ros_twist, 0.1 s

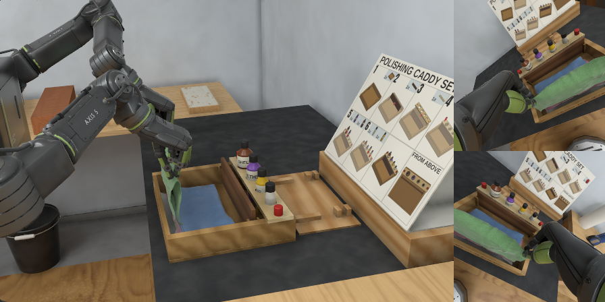R 440 -231 177, -1 9 -100, 100 2 -1, 0, tips 15 38 126, 17 51 126, 7 45 63, -10 43 56, -22 42 51. L 434 -26 178, 0 -6 -100, -100 -3 0, 0, tips 15 -39 125, 16 -53 126, 6 -45 63, -10 -43 56, -22 -42 51. Base. Camera 371 -1125 591, 19 90 -39, 97 -22 -5

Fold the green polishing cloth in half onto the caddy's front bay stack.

right_twist: {linear: {x: 0.000, y: 0.000, z: 0.000}, angular: {x: 0.00, y: 0.00, z: 0.00}}
right_gripper: {position: 0.000}
right_thumb: {thumb_x: 0.000, thumb_y: 0.000, thumb_z: 0.000}
right_index: {index_x: 0.000, index_y: 0.000, index_z: 0.000}
right_middle: {middle_x: 0.000, middle_y: 0.000, middle_z: 0.000}
right_ring: {ring_x: 0.000, ring_y: 0.000, ring_z: 0.000}
right_little: {little_x: 0.000, little_y: 0.000, little_z: 0.000}
left_twist: {linear: {x: 0.000, y: 0.004, z: -0.006}, angular: {x: 0.00, y: 0.00, z: 0.00}}
left_gripper: {position: 0.000}
left_thumb: {thumb_x: 0.000, thumb_y: 0.000, thumb_z: 0.000}
left_index: {index_x: 0.000, index_y: 0.000, index_z: 0.000}
left_middle: {middle_x: 0.000, middle_y: 0.000, middle_z: 0.000}
left_ring: {ring_x: 0.000, ring_y: 0.000, ring_z: 0.000}
left_little: {little_x: 0.000, little_y: 0.000, little_z: 0.000}
cmd_vel: {linear: {x: 0.000, y: 0.000}, angular: {z: 0.00}}
